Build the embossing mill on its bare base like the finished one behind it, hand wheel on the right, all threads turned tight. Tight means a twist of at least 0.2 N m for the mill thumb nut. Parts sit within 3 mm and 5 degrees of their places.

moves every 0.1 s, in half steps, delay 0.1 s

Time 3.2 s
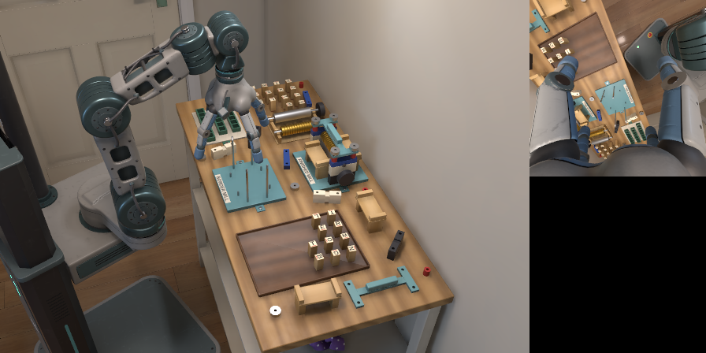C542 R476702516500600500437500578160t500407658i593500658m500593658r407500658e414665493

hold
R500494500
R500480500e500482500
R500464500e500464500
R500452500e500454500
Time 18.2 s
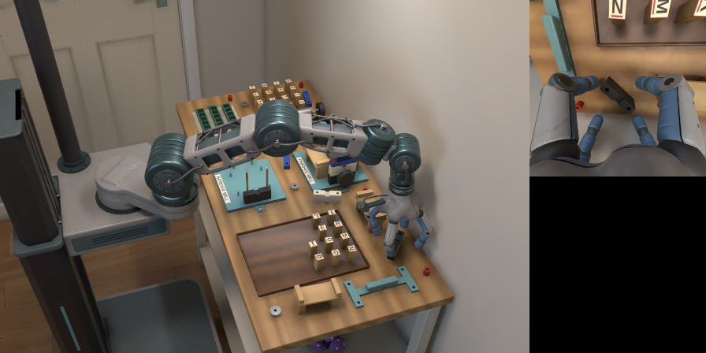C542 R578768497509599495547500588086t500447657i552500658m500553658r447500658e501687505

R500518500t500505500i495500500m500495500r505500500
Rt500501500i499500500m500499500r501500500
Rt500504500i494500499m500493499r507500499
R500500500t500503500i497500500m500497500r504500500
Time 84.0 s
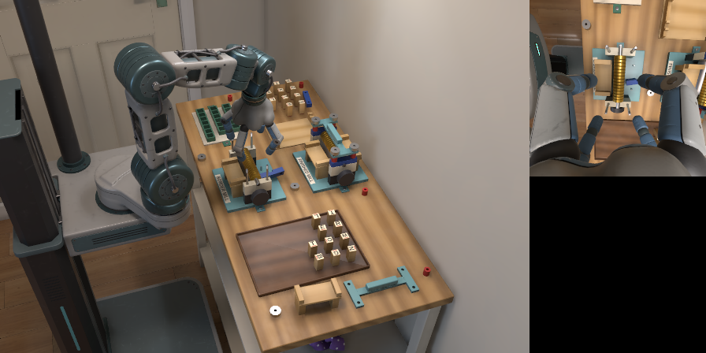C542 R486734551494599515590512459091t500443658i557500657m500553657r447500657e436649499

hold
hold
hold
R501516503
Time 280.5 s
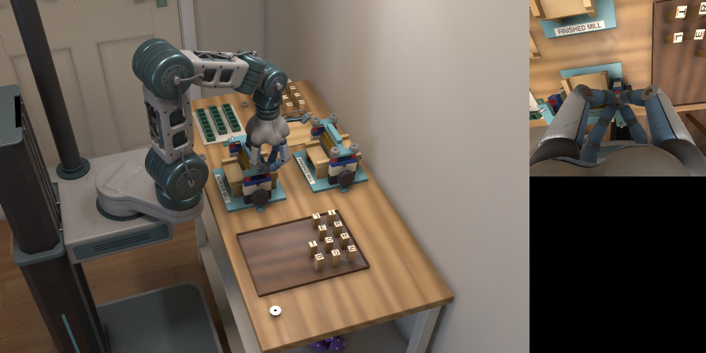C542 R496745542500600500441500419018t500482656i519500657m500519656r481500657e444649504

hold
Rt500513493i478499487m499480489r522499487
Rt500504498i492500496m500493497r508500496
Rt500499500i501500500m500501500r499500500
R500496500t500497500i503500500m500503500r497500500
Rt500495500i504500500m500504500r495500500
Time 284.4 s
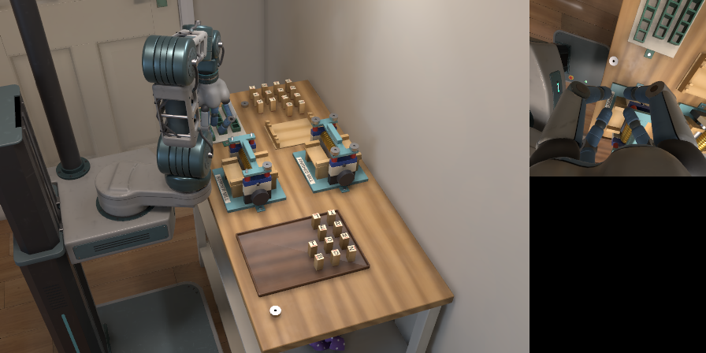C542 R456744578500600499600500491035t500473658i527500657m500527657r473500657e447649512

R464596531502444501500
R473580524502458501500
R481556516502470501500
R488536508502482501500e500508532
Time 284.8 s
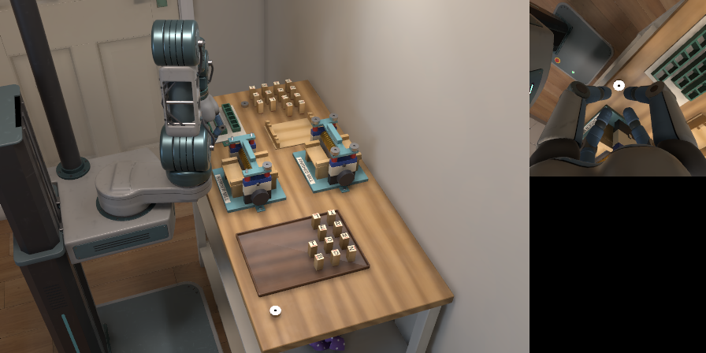C542 R449762585500600500595500530035t500473658i527500657m500527657r473500657e448649529

R494520504502490501500e501508513
Re499504504
R500500500500500500500
hold
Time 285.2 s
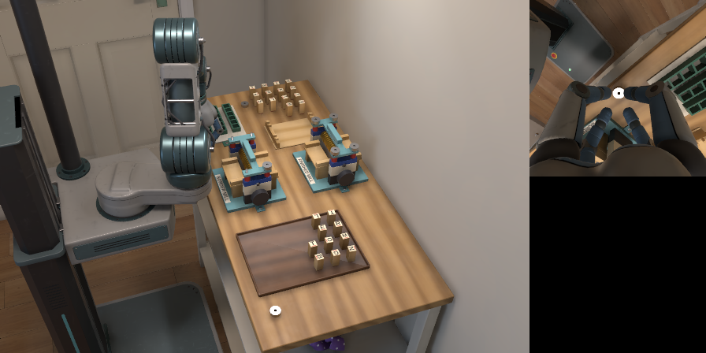C542 R448765586500600500593500536035t500473658i527500657m500527657r473500657e448650534

hold
hold
R501518503
R500534504
R500540504
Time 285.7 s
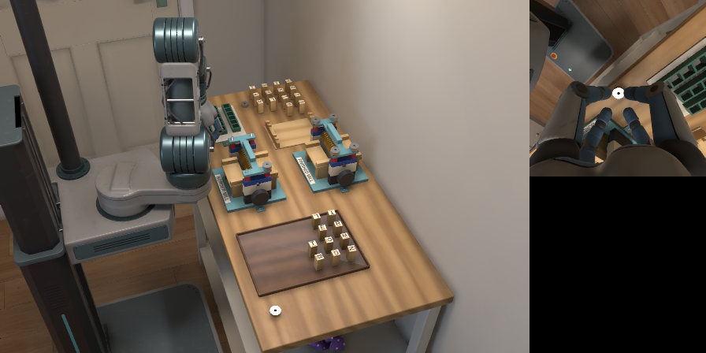C542 R448767586500600500593500536035t500473658i527500657m500527657r473500657e448650535

R501534503t500506500i496500500m500496500r505500500
R501526498
R501516498t500506500i496500500m500496500r505500500e501508509
R500508500t500504500i496500500m500496500r505500500e502506501
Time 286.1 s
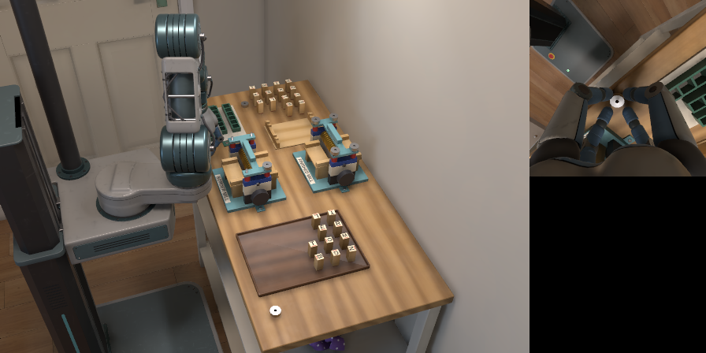C542 R448774586500600500593500536028t500477658i524500657m500524657r476500657e448652542

R500502500i496500500m500496500
Rt500504498i496500498m500496498r505500498
Rt500508495i490500494m500489494r511500494
Rt500510495i486500493m500485493r515500492
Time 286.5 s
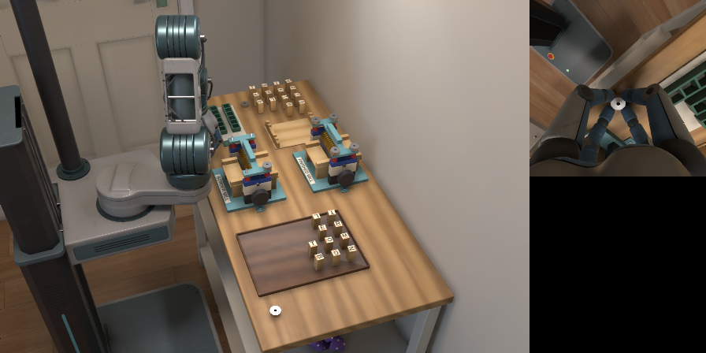C542 R448775586500600500593500536023t500480658i521500657m500522657r479500658e448653542

R500486500m500485493
R503462499500498500500t500510495i485500492m500483491r516500491
R508440497500476500500t500511495i484500492m500482491
R514426493500440500500
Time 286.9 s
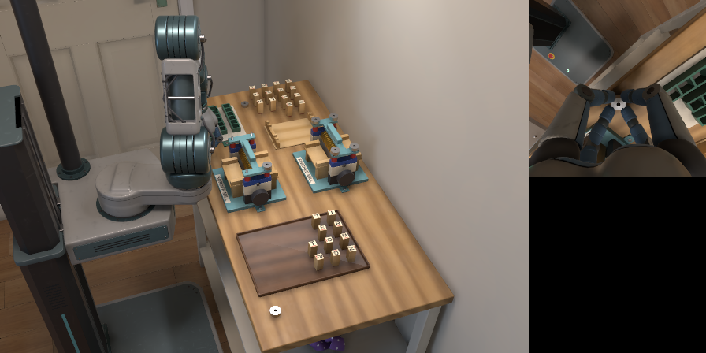C542 R448772586500600500593500536020t500482657i520500656m500521657r481500656e448652539

R520422488500412500500
R525424486500400500500
R527434487498396499500
R527446487498396499500
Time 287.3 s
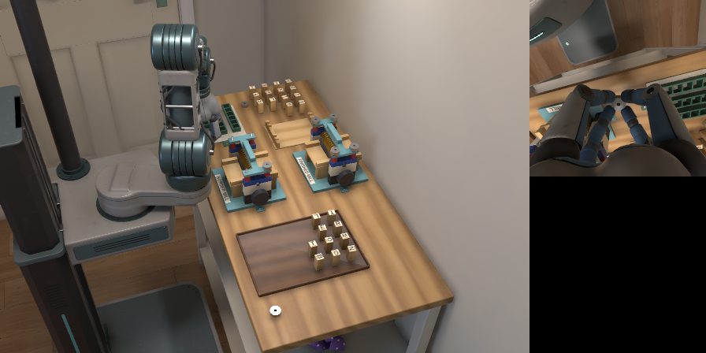C542 R452756584500600501561499579020t500482656i520500656m500521656r481500656e448650524

R525454486498396499500
R525458486498396499500
R524460488498396499500
R524462488498396499500
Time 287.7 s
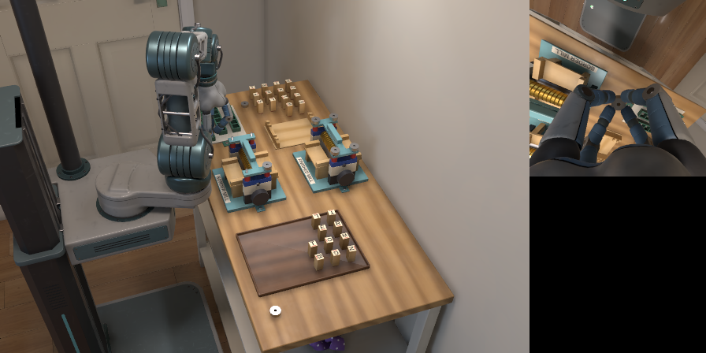C542 R457745581500600500491500600020t500482656i520500656m500521656r481500656e447649516

R525466486500396500500
R526476484500396500500
R525486486500396500500
R524492488498396499500
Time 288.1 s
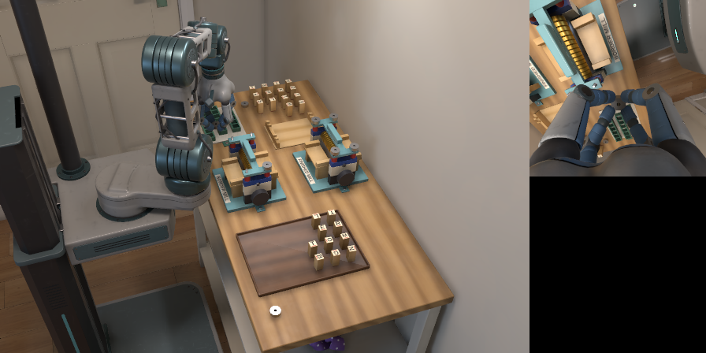C542 R462739578500600500426500568020t500482656i520500656m500521656r481500656e446650512

R524494488500396500500
R525494486500396500500
R523494486501398498500
R522496487501402498500
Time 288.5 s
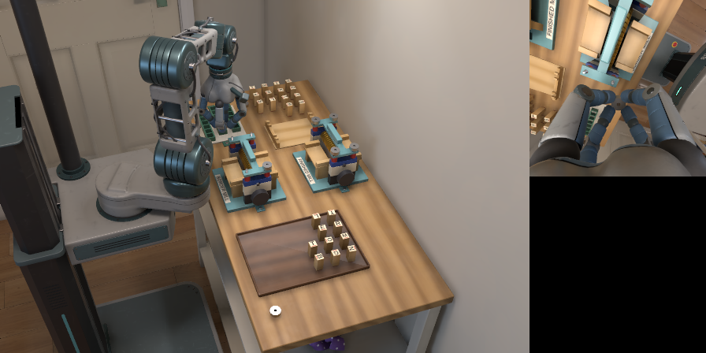C542 R466737576499600500400499509020t500482656i520500656m500521656r481500656e446650510

R520496488501414498500
R517496490500432500500t500510495i484501492m500481490r516501492
R513498494500450500500
R508498497500468500500
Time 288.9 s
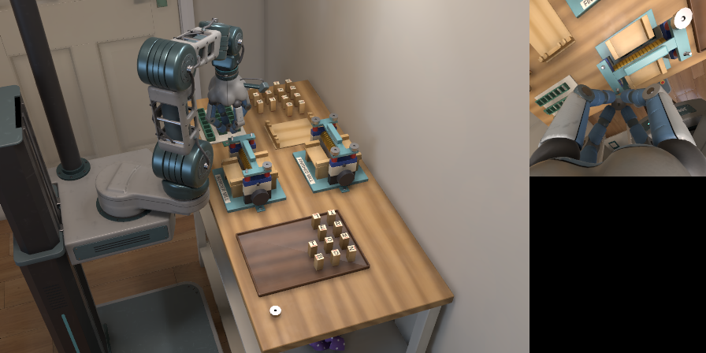C542 R471737573500600500415500447020t500482656i520500656m500521656r481500656e446650509

R504500500501482498500
hold
R500500500500498500500
hold
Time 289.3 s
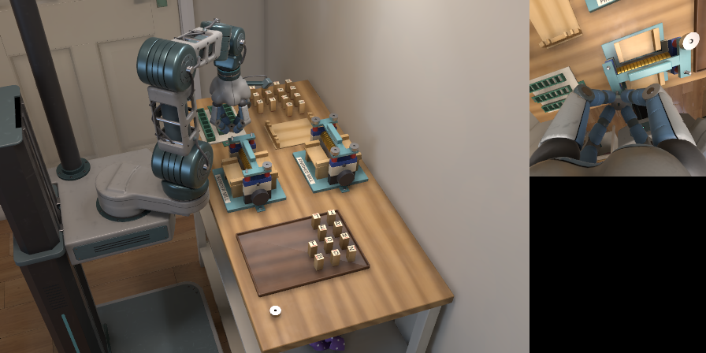C542 R472736572500600500429501430020t500482656i520500656m500521656r481500656e446650509

hold
hold
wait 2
R500518500i484501492r516501492
R499534502i484501492r516501492
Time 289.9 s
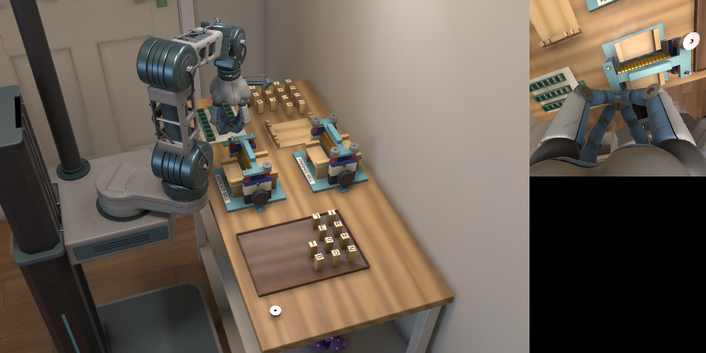C542 R472736572500600500429500430020t500482656i520500656m500521656r481500656e446650509

R499534502i484501492m501481490r516501492
R500522500i484501492m501481490r516501492
R500516500i484501492m501481490r516501492
R500514500i484501492m501481490r516501492
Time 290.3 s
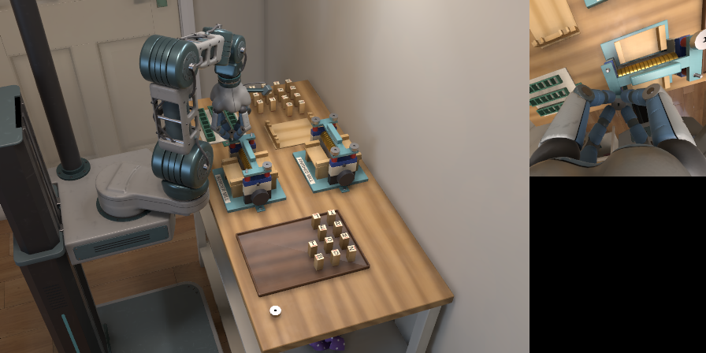C542 R472742573500600500429500430020t500482656i520500656m500521656r481500656e447649511

Ri484502492m501481490r516502492
Ri484502492m501481490r516502492
Ri484502492m501481490r516502492
Ri484502492m501481490r516502492
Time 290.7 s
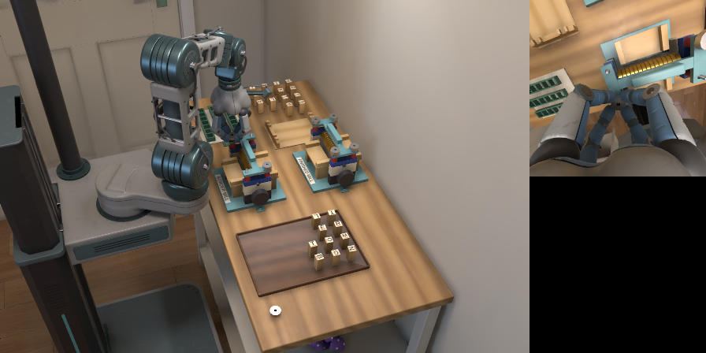C542 R472744573500600500429500430020t500481657i520500656m500521656r481500656e447649512

Ri484502492m501481490r516502492
R500500500500524500500i484502492m501481490r516502492
R500500500500566500500i484502492m501481490r516502492
R500500500500600500500i484502492m501481490r516502492
R498500499500612500500i484502492m501481490r516502492
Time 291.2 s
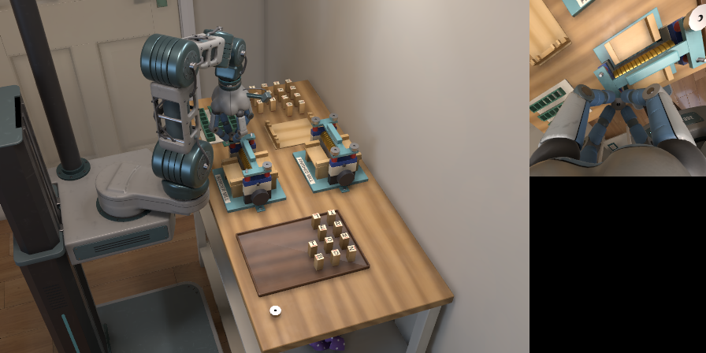C542 R472744573500600500411500454020t500481657i520500656m500521656r481500656e447649512

R498500499500614500500i484502492m501481490r516502492
R498500499500614500500i484502492m501481490r516502492e506494502
R498500499500614500500i484502492m501481490r516502492
R498500499500614500500i484502492m501481490r516502492
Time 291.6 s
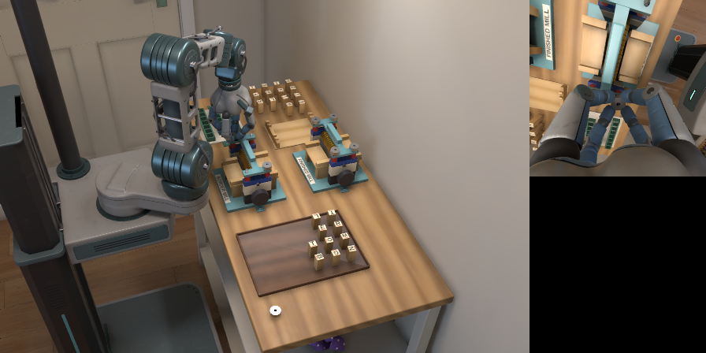C542 R472744573500600500406500533020t500481657i520500656m500521656r481500656e447649512

R499500502499614502500i484502492m501481490r516502492
R499500502499614502500i484502492m501481490r516502492
R499500502500614500500i484502492m501481490r516502492
R499500502500614500500i484502492m501481490r516502492
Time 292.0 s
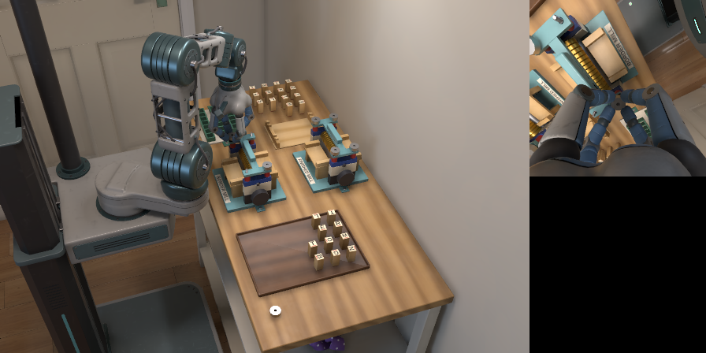C542 R472744572500600500460500591020t500481657i520500656m500521656r481500656e447649512

R499500502500614500500i484502492m501481490r516502492
R499500502500614500500i484502492m501481490r516502492
R501500503500614500500i484502492m501481490r516502492
R501500503501614498500i484502492m501481490r516502492
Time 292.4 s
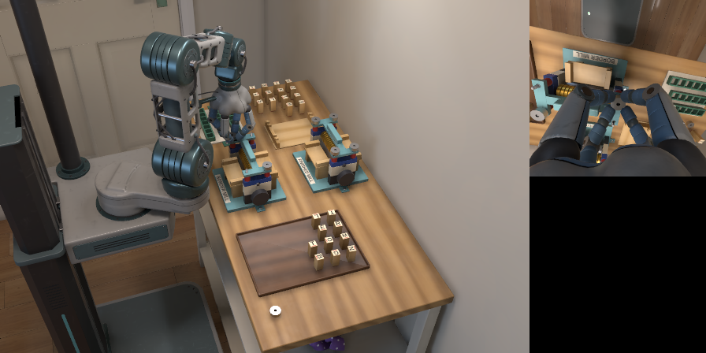C542 R472744572500600499539501592020t500481657i520500656m500521656r481500656e447649512

R501500503501614498500i484502492m501481490r516502492
R501500503502614501500i484502492m501481490r516502492
R501500503502614501500i484502492m501481490r516502492
R501500503500614500500i484502492m501481490r516502492
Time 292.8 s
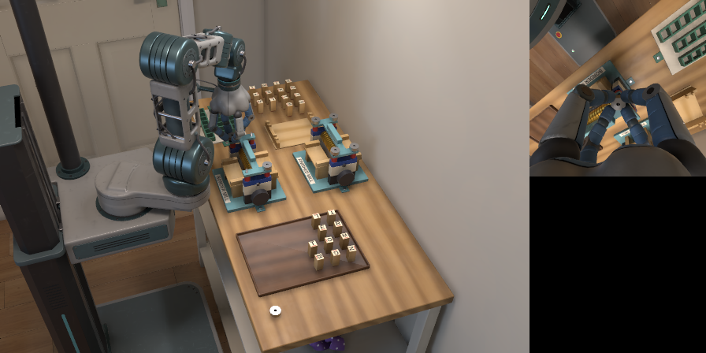C542 R472744572500600500593500535020t500481657i520500656m500521656r481500656e446649512

R501500503500614500500i484502492m501481490r516502492
R502500501500614500500i484502492m501481490r516502492
R502500501501614498500i484502492m501481490r516502492
R502500501501614498500i484502492m501481490r516502492
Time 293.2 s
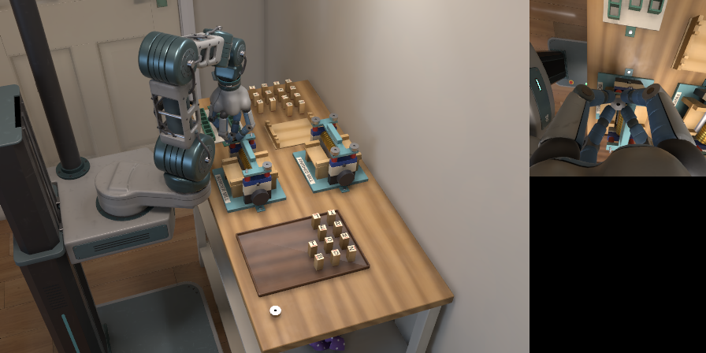C542 R472744573500600500590500457020t500481657i520500656m500521656r481500656e446649513

R502500501500616500500i484502492m501481490r516502492
R502500501500616500500i484502492m501481490r516502492e503500499
R503500499500614500500t500505498i492501496m501490495r508501496
R503500499501614498500t500499500i501500500m500499500r501500500
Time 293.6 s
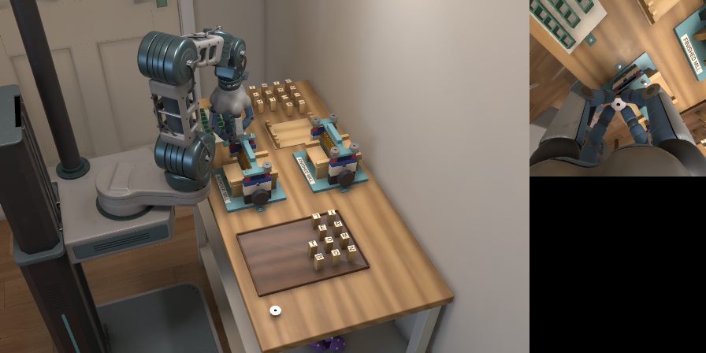C542 R472744573500600499530500405020t500481657i520500656m500521656r481500656e445649513

R500500500500590500500t500498500i502500500m500502500r498500500
R500500500500546500500t500496500i504500500m500504500r496500500
hold
Rt500497500
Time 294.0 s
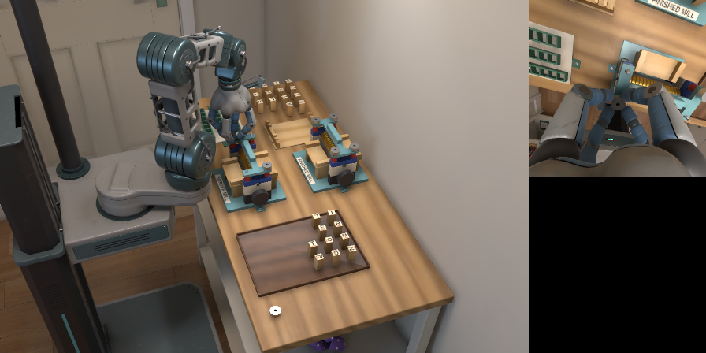C542 R472744573500600500479500402027t500478657i523500656m500524656r477500657e445649513

R500500500500500500500t500497500r498500500
Ri501500501m500501501
R500500500500492500500i502500501r498500501
R500496500500454500500m500501501
R500494500500412500500
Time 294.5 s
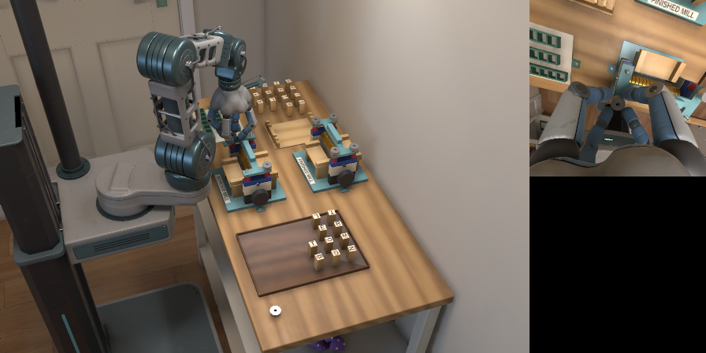C542 R472744573500600500481500402032t500474657i525500657m500526657r475500657e445649513

R501494498500388500500
R500496500500382500500
R500496500500382500500t500499501
R500498500500384500500
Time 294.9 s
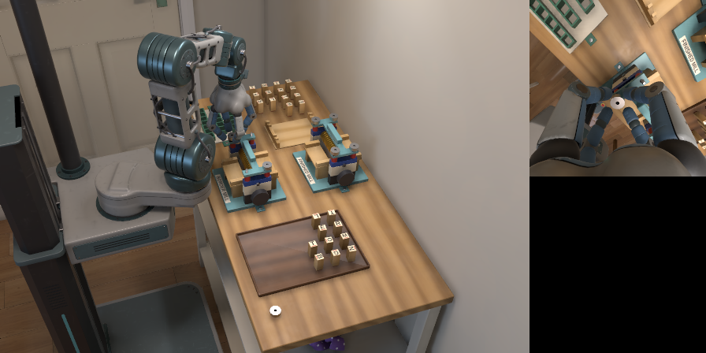C542 R472743573500600500550500413033t500474657i526500657m500526658r474500658e445649512

R501500498500384500500
R500500500500382500500
R500500500500382500500
R500500500500384500500
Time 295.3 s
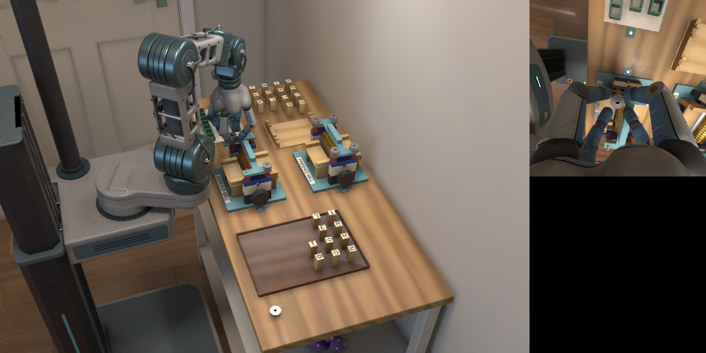C542 R472743573500600500598500479034t500473658i526500657m500526658r474500658e446649512

R498500499500384500500
R500500500500384500500
R500500500500382500500
R500500500498382499500
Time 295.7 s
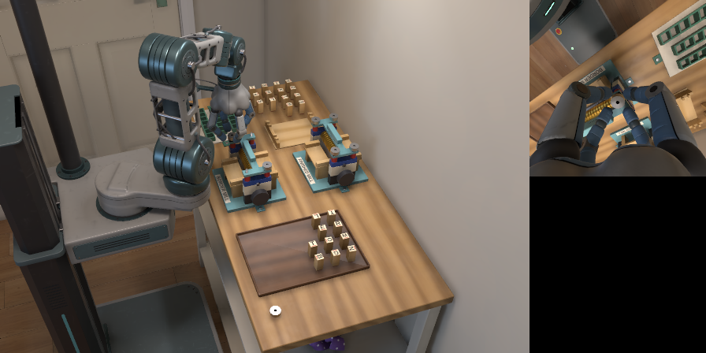C542 R472743573500600500581500558034t500473658i526500657m500526658r474500658e446649512

R500498500498384499500
R500498500500384500500
R500500500500384500500
R500500500500382500500
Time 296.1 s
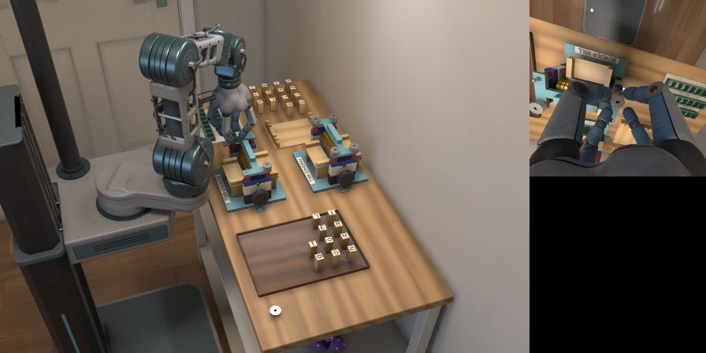C542 R472743573500600500511500599034t500473658i526500657m500526658r474500658e446649512

R500500500500382500500
R500500500500384500500
R501500498500384500500
R500500500500384500500
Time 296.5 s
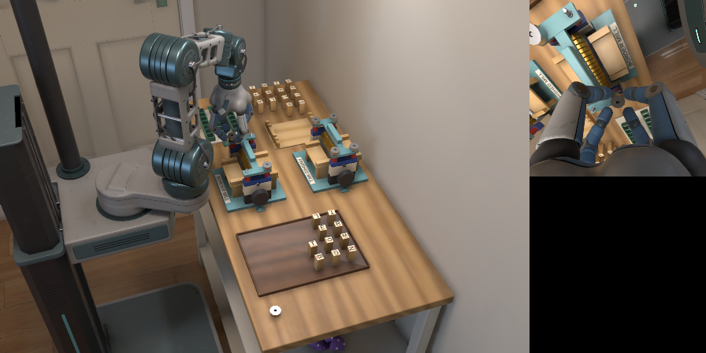C542 R472743573500600500434500575034t500473658i526500657m500526658r474500658e447649512

R498502499500382500500
R498504499501382498500
R500504500501384498500
R500504500500384500500t500506500i496500501m500495500r505500500
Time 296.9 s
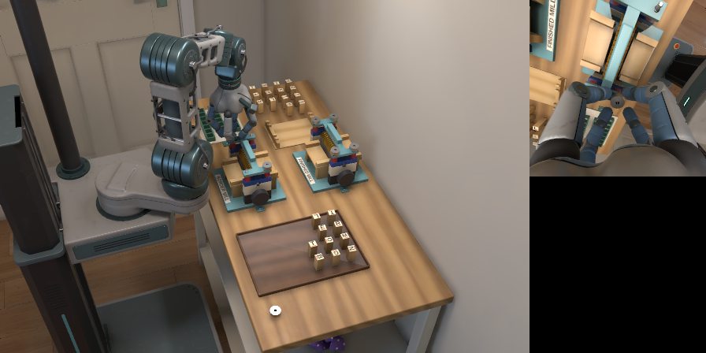C542 R472743572500600500400500501034t500473658i526500657m500526658r474500658e447649512

R500504500500384500500
R500502500500390500500t500506500i495500500m500495500r506500500
R500500500500430500500t500503499i496500499m500497499r504500499
R500500500500472500500t500506497i492500496m500492496r508500496
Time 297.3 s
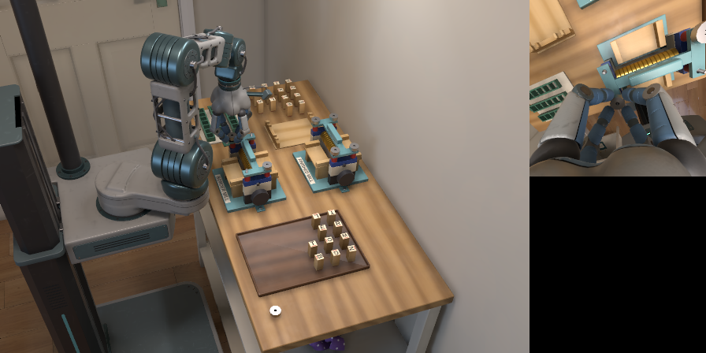C542 R472744572500600500424500435025t500478658i523500658m500522658r478500658e447649512

Rt500508496i489500495m500489495r511500495
Rt500505498i493500497m500493497r507500497
Rt500506497i492500496m500492496r509500496
Ri491500496m500491496
hold
R501498498r510500495
Rt500507497i490500495m500490495r511500495
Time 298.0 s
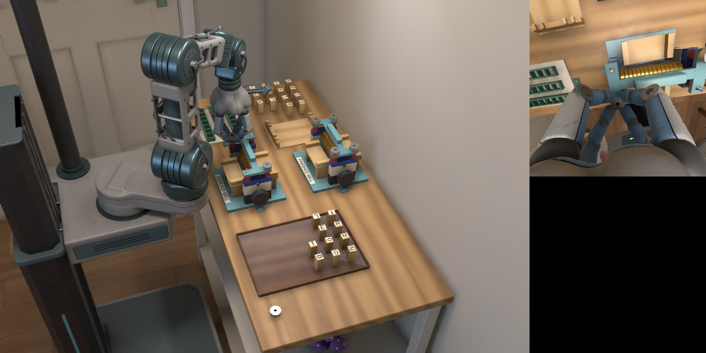C542 R472744573500600500440500420020t500480657i520500657m500519656r481500657e447649512

hold
Rt500508496i488500494m500488494r513500493
hold
Ri488500494
R501496498500524500500t500509496i487500493m500486493r514500493
R501496498500570500500i486500493r515500493
R501498498500604500500t500510495r515500492
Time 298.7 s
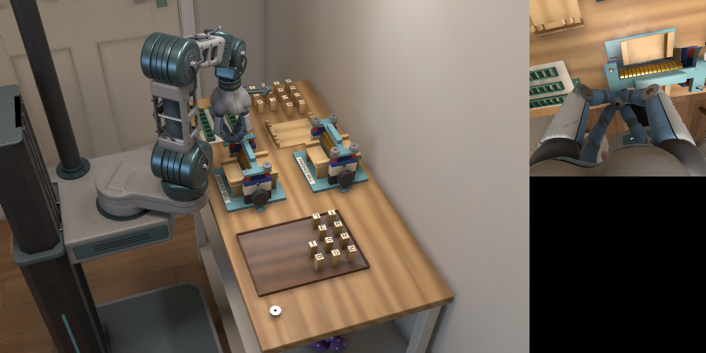C542 R472744573500600500436500423019t500481657i519500656m500519656r481500657e447649512

R501498498500616500500
R501496498500618500500
R501496498498618499500
R501498498498618499500i485500492m500485492
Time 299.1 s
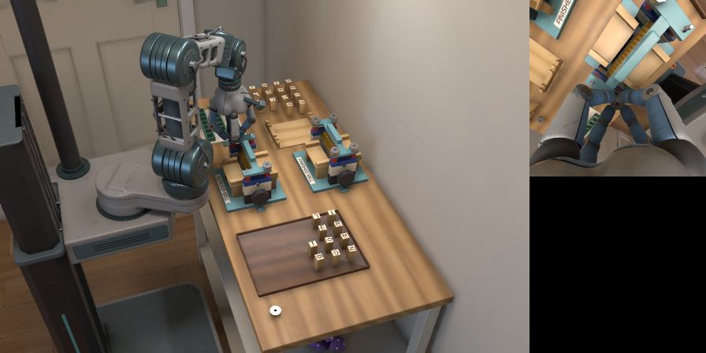C542 R472744573500600500401500490019t500481656i519500656m500519656r481500657e447649512

R501496498500618500500
R501496498500618500500
R501496498500618500500m500484492r516500491e503500497
R501496498500618500500
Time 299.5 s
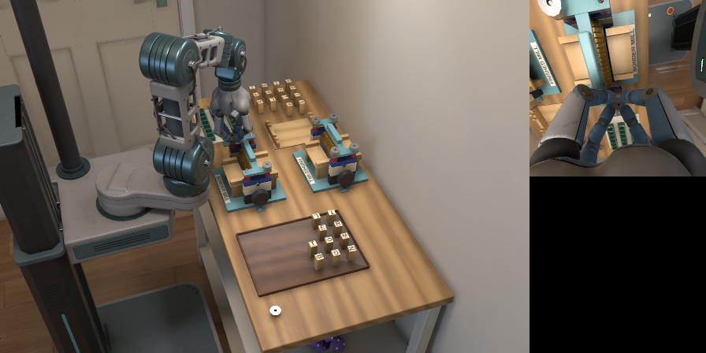C542 R472744573500600500419500559019t500481656i519500656m500519656r481500656e446649512

R501496498500618500500
R501498498500618500500
R501496498500618500500
R499496497500618500500i484500492
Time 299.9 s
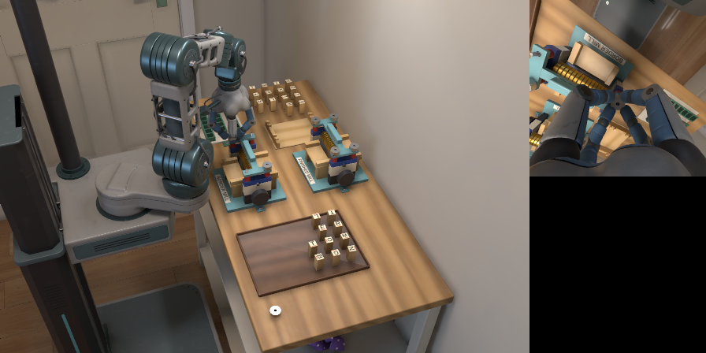C542 R472744573500600500490500600019t500481656i519500656m500519656r481500656e447649512

R501496498500618500500
R501496498500616500500
R501496498500616500500
R501496498500618500500
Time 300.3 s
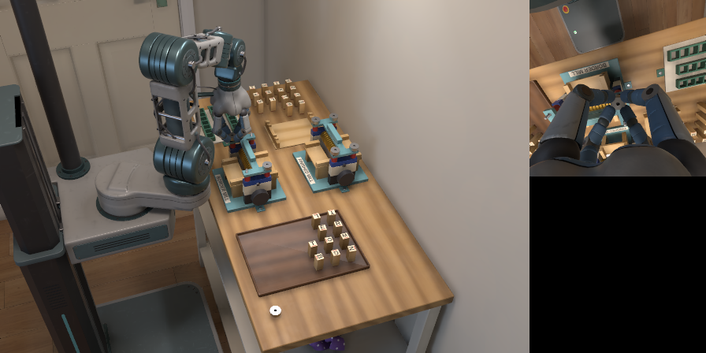C542 R472744572500600500575500567019t500481656i519500656m500519656r481500656e446649512

R501496498500618500500e503500497
R501496498500618500500
R501496498500618500500
R500498500500618500500
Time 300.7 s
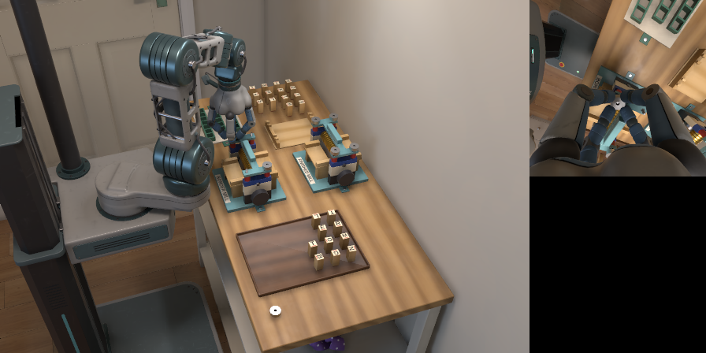C542 R472744572500600500599500489019t500481656i519500656m500519656r481500656e446649512

R501496498500616500500
R501496498500616500500
R501496498500618500500
R501496498501618498500t500505498i492500496m500492496r508500496
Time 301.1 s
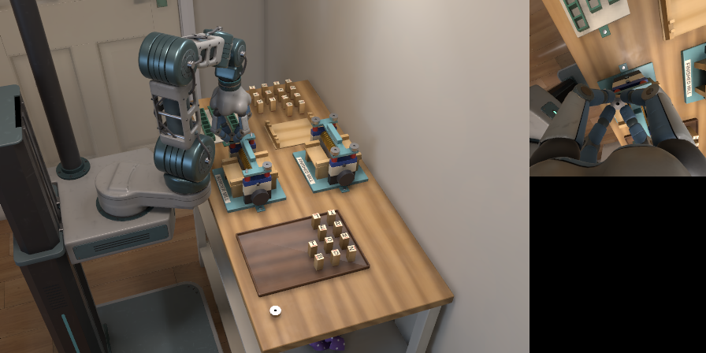C542 R472744572500600500567500426019t500481656i519500656m500519656r481500656e446649513

R501496498501618498500t500501500i501500500m500501500r501500500
R501496498500592500500t500498500i502500500m500502500r498500500
R501498498500548500500t500496500i504500500m500504500r496500500
Rt500497499
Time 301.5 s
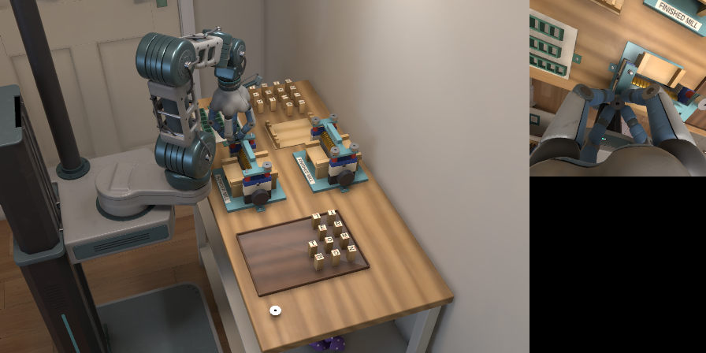C542 R472744572500600500485500401022t500479657i521500657m500520657r479500657e444649513

hold
hold
Rt500499500i502500500m500502500r499500500
Rt500498501i502500501m500502501r498500501
R499498502500474500500m500502501
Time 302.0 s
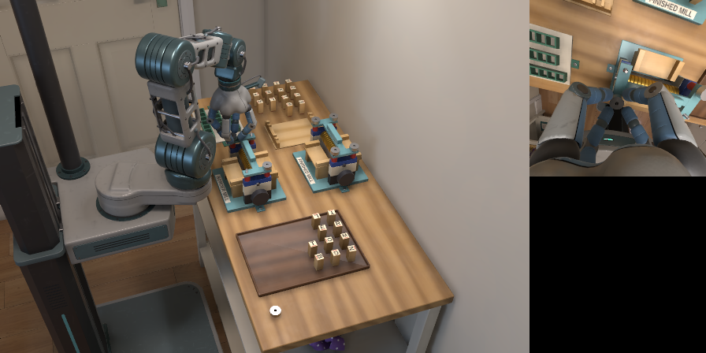C542 R472744572500600500479500402029t500476656i524500657m500524656r476500657e444649513

R499494502500430500500m500502501
R500492500500398500500i501500500r499500500
R499494497500386500500r499500500
R501498498500384500500
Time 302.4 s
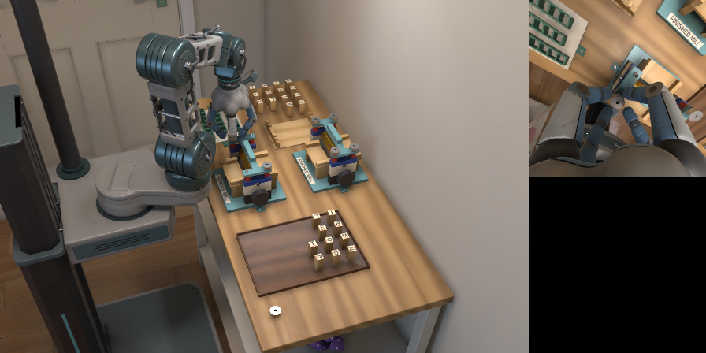C542 R472743572500600500520500402032t500474657i526500657m500526657r475500657e445649512

R500498500500382500500
R500500500500382500500
R500500500500384500500
R500500500500384500500
